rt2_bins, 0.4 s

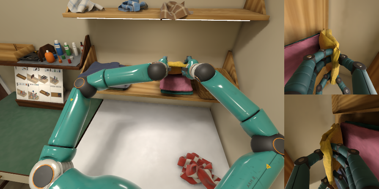R 704 -106 1256, 87 34 -36, -35 -7 -93, 3, tips 0 -20 145, 12 1 145, -12 0 146. L 674 -7 1258, 94 4 -35, 35 7 93, 2, tips 0 16 146, 12 -3 145, -12 -3 146. Base. Camera -29 -133 1601, 75 28 -60, 34 -94 -1

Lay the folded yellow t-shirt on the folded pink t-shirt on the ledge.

0 109 124 108 124 146 128 255 128 128 128 128 128 128 128 128 128 110 124 108 124 147 128 255 128 128 128 128 128 128 128 128 128 128 128 128
